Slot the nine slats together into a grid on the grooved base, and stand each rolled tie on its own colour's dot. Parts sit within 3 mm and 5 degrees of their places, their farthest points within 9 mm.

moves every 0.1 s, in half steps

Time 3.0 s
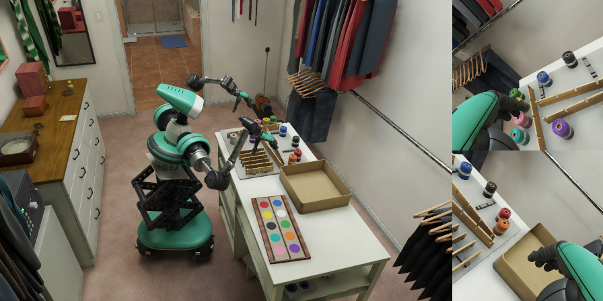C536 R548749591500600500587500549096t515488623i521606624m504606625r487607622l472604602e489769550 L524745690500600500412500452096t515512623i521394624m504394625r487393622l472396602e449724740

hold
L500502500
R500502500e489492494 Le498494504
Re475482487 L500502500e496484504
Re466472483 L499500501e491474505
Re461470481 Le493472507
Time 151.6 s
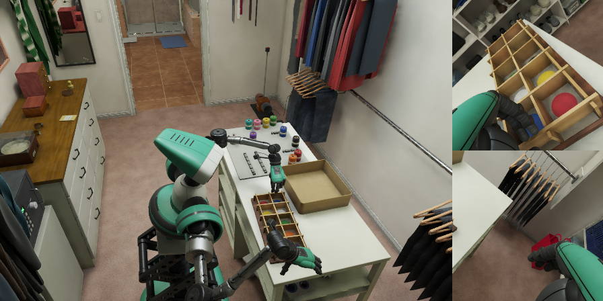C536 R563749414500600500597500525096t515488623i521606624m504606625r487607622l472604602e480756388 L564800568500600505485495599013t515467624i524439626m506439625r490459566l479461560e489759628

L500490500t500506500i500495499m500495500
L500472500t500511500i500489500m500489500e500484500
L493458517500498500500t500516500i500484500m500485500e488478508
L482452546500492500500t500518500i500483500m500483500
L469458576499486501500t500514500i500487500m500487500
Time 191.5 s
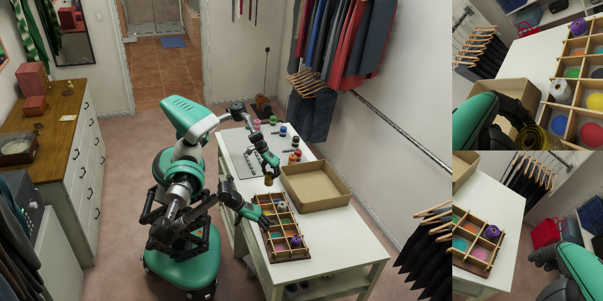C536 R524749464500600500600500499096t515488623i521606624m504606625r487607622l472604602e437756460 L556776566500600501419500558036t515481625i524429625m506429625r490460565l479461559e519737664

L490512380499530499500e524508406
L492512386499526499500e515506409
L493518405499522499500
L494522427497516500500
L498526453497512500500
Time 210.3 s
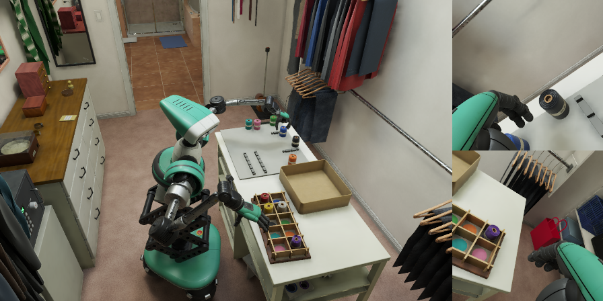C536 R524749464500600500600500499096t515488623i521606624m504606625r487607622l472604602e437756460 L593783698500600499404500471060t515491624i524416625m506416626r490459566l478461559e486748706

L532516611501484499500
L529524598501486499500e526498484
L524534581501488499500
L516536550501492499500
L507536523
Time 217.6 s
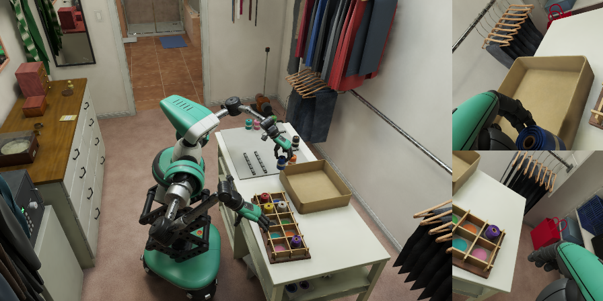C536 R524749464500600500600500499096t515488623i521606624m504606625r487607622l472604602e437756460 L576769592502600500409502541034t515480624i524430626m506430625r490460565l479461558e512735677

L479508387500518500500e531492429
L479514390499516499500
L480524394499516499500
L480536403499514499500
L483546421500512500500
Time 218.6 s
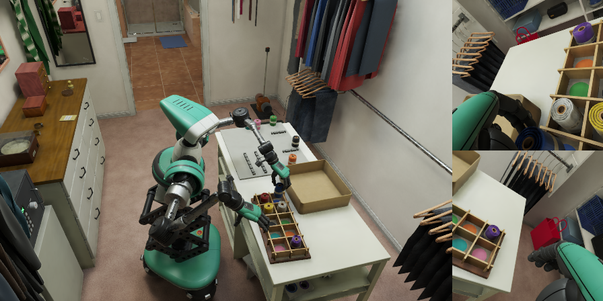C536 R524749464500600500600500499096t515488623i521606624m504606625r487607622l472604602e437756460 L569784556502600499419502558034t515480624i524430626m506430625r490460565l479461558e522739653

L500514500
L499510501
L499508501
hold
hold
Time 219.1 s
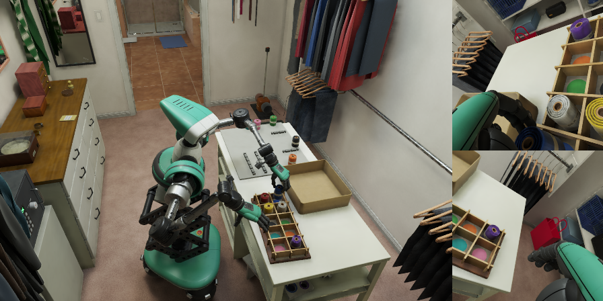C536 R524749464500600500600500499096t515488623i521606624m504606625r487607622l472604602e437756460 L569787556502600499419502559034t515480624i524430626m506430625r490460565l479461558e522740653

hold
hold
hold
L500504500
L500512500501500499500
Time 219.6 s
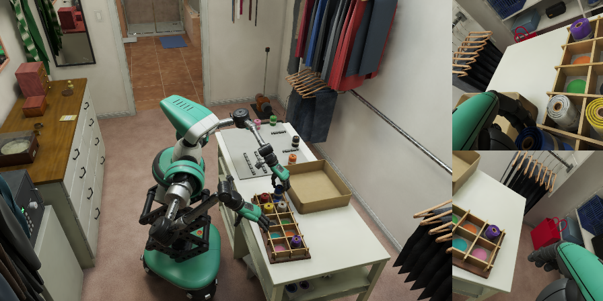C536 R524749464500600500600500499096t515488623i521606624m504606625r487607622l472604602e437756460 L569788556502600499419502559034t515480624i524430626m506430625r490460565l479461558e522740653

L499524499
L497530500501500499500
L499534501
L501534501
L500530500
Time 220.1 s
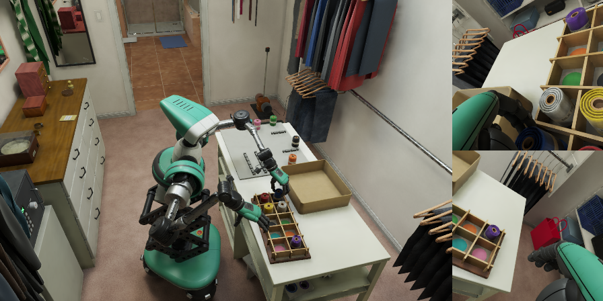C536 R524749464500600500600500499096t515488623i521606624m504606625r487607622l472604602e437756460 L569795556503600500419502559034t515480624i524430626m506430625r490460565l479461558e523744653

L499524499
L499516501
L499510501
hold
hold
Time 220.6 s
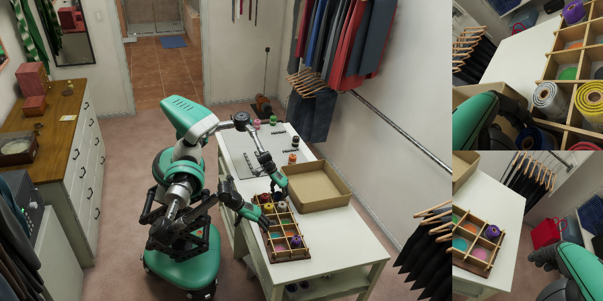C536 R524749464500600500600500499096t515488623i521606624m504606625r487607622l472604602e437756460 L569800556503600500419502559034t515480624i524430626m506430625r490460565l479461558e523746653

L500500500
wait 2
Lt500502500i500497500m500497500l500500501
Lt500507500i500490500m500490500r500500501
L500498500t500510500i500487500m500486500
Lt500509500i500489500
hold
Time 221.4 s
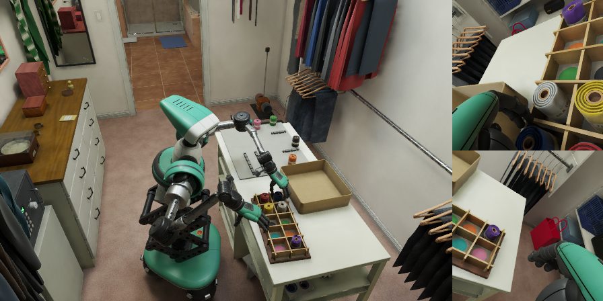C536 R524749464500600500600500499096t515488623i521606624m504606625r487607622l472604602e437756460 L569799556503600500419502559058t515489624i524417626m506417625r490460566l478461559e523746653

hold
hold
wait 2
L499482501e497484500
L498462504500498500500
L502440523499494499500
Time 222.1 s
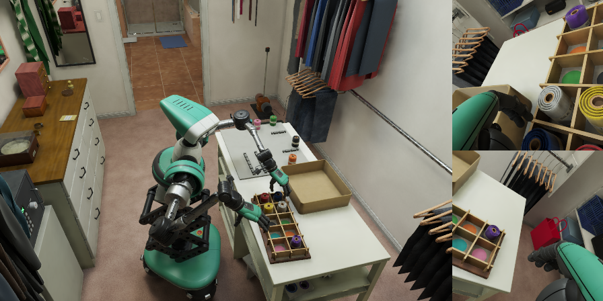C536 R524749464500600500600500499096t515488623i521606624m504606625r487607622l472604602e437756460 L569794557503600500419502558060t515491624i524416626m506416625r490460566l478461559e523743653

L503434545500490500500
L509440576500486500500
L510458598500482500500e476480572
L510474610500480500500e472488579
L509484612501478501500e466494582
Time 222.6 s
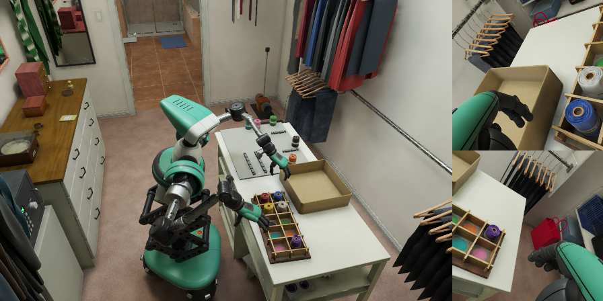C536 R524749464500600500600500499096t515488623i521606624m504606625r487607622l472604602e437756460 L571783579504600500411503545060t515491624i524416626m506416625r490460566l478461559e517738668

L509492612500478503500e463498576
L511494614500478503500
L509498615501476501500
L511500614501474501500
L509500612501474501500e454510560
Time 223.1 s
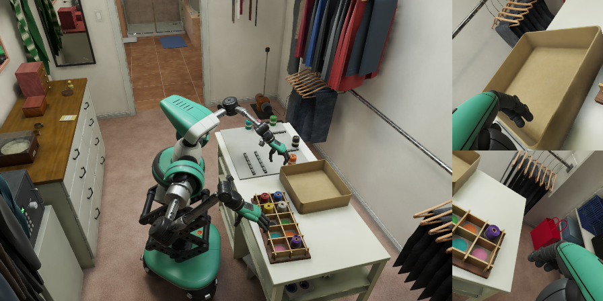C536 R524749464500600500600500499096t515488623i521606624m504606625r487607622l472604602e437756460 L573782608502600500403502525060t515491624i524416626m506416625r490460566l478461559e507740687

L511500611501474501500e453504553
L511498614500472500500
L509500612500472500500
L509502612501472501500
L512500613501472501500
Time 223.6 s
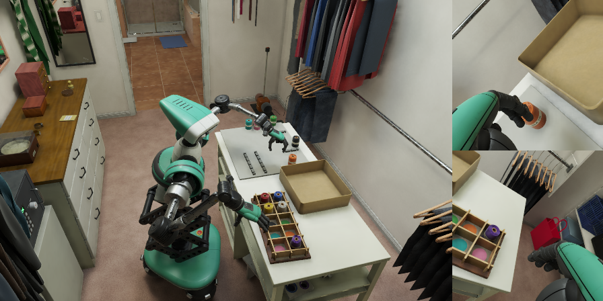C536 R524749464500600500600500499096t515488623i521606624m504606625r487607622l472604602e436755460 L576782638502600501400502501060t515491624i524416626m506416625r490460566l478461559e494743700

L511500614501470501500
L509500612500470500500e459508529
L509498612500472500500e462506523
L511498614500472500500e466508519
L511500614501472501500e469512517
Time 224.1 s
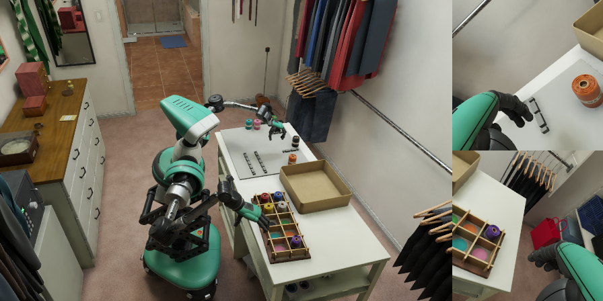C536 R524749464500600500600500499096t515488623i521606624m504606625r487607622l472604602e437756460 L579782667501600500403501475060t515491624i524416626m506416625r490460566l478461559e484746707

L509500612500470500500e477508513
L509500612500470500500
L511500614500472500500
L512500613500472500500
L511500614500472500500
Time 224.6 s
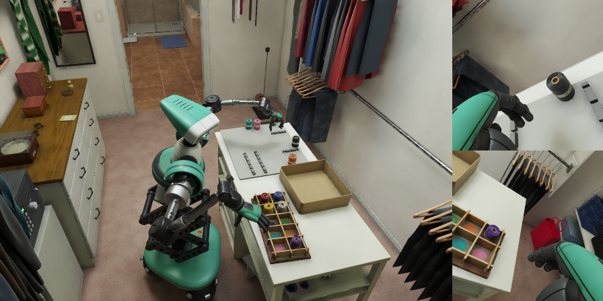C536 R524749464500600500600500499096t515488623i521606624m504606625r487607622l472604602e437756460 L582782697500600500413500451060t515491624i524416626m506416625r490460566l478461559e479748710

L509498612501474499500
L509498612501474499500
L509500612501476501500e509492498
L511502611501476501500
L512502613501476499500
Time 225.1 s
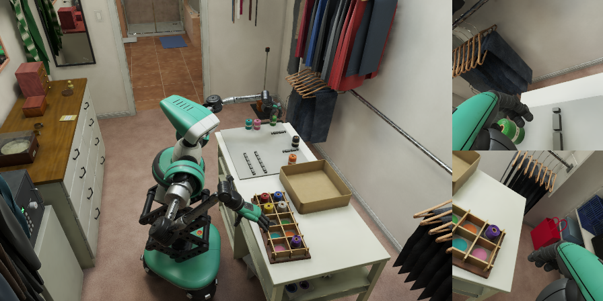C536 R524749464500600500600500499096t515488623i521606624m504606625r487607622l472604602e437756460 L584783726500600499426499433060t515491624i524416626m506416625r490460566l478461559e480748709

L512506613501478499500
L509510612501480499500
L510516610501480499500
L507524595501484499500
L509532576501486499500
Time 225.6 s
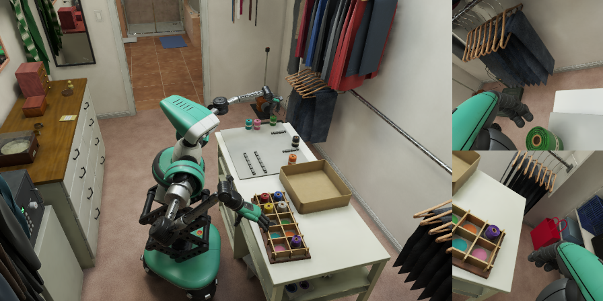C536 R524749464500600500600500499096t515488623i521606624m504606625r487607622l472604602e437756460 L586787753500600499438499421060t515491624i524416626m506416625r490460566l478461559e491748704

L507536547
L505534520501494499500
L501520507
hold
hold
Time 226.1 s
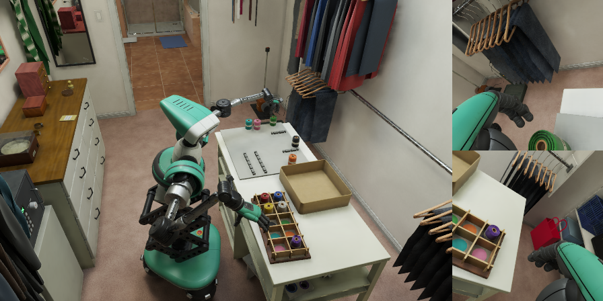C536 R524749464500600500600500499096t515488623i521606624m504606625r487607622l472604602e437756460 L587793758501600499442500419060t515491624i524416626m506416625r490460566l478461559e495750701

hold
L501506499
L503514497501502501500
L503522497
L501526499
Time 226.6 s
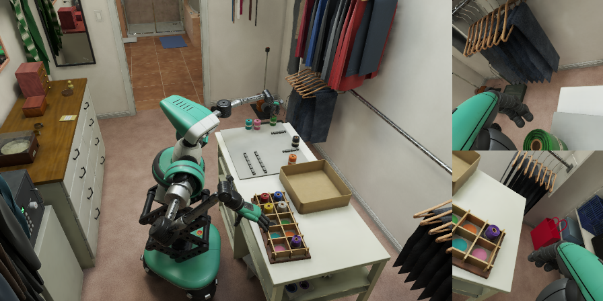C536 R524749464500600500600500499096t515488623i521606624m504606625r487607622l472604602e437756460 L587796757500600500441500419060t515491624i524416626m506416625r490460566l478461559e496751701

L500528500e499502501
L499526501
L500518500
L500512500
L500506500
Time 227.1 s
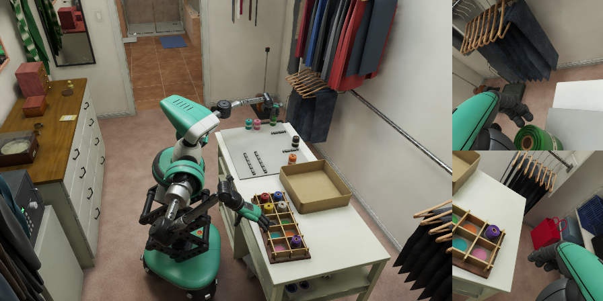C536 R524749464500600500600500499096t515488623i521606624m504606625r487607622l472604602e437756460 L587801758500600500441500419060t515491624i524416626m506416625r490460566l478461559e496752701

hold
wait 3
Lt500495500i500502500m500503500
Lt500493500i500508500m500508500
Li500511500m500510500
Lt500495500i500505500m500505500
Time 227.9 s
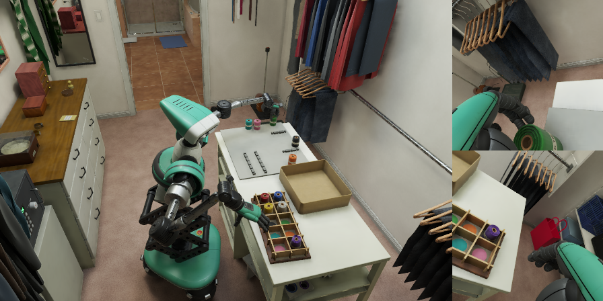C536 R524749464500600500600500499096t515488623i521606624m504606625r487607622l472604602e437756460 L587801758500600500441500419047t515485624i524423626m506423625r490460566l478461559e496753701

Lt500496500i500504500m500504500
hold
Lt501500500i500501500m500501500
Lt501496499i500503499m500503499r500500499
Lr500500497l501500498
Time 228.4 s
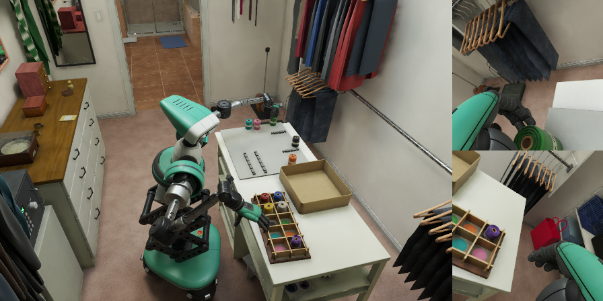C536 R524749464500600500600500499096t515488623i521606624m504606625r487607622l472604602e437756460 L587801758500600500441500419040t515482624i524427625m506427625r490459565l478461559e496753701

L499496499t500496500
L499492499i499502500r500500497l500500497
L500478500t500497500
L500460500i500503500m500502500r500499498l500499498
L500430500t500497500
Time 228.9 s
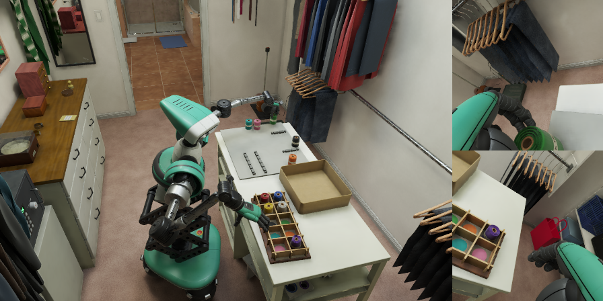C536 R524749464500600500600500499096t515488623i521606624m504606625r487607622l472604602e437756460 L587796758500600500441500419036t515480624i524429625m506429625r490459561l479460555e496751701

L500408500
L500402500
L500410500r500500501l500501501
L500430500t500498500
L500452500t500499500r500501502l500501502
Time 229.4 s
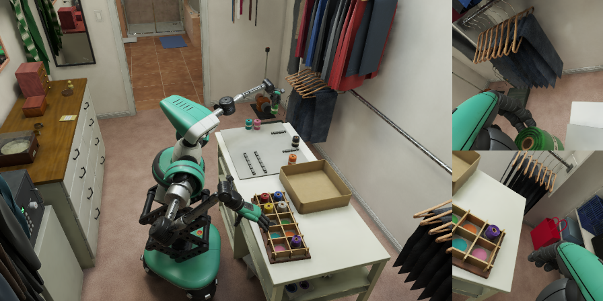C536 R524749464500600500600500499096t515488623i521606624m504606625r487607622l472604602e437756460 L587774758500600500441500419035t515480625i524429625m506429625r490459562l478460556e501743695

L500476500
hold
Lr500500501l501500501
hold
hold
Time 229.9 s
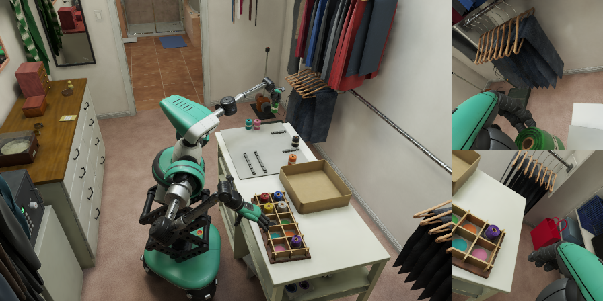C536 R524749464500600500600500499096t515488623i521606624m504606625r487607622l472604602e437756460 L587772758500600500441500419035t515480625i524430625m506429625r490460564l479461558e503741692

Lr500500501l500500501 B501497500
B503488500
B507473500
L500494492 B510458500
B513448499
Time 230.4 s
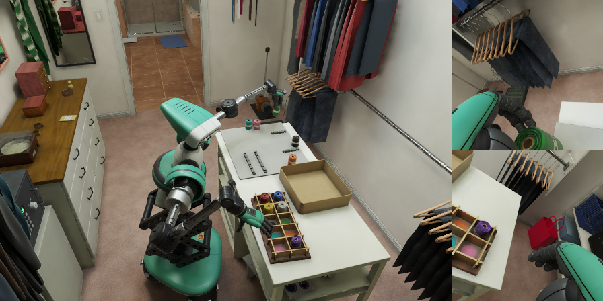C536 R527748453500600499600500499096t515488623i521606624m504606625r487607622l472604602e439756450 L590773746500600499441500419035t515480625i524430625m506429625r491460565l479461558e505741683

B514442499
B514442500
B513446500
B511456500
B508468500
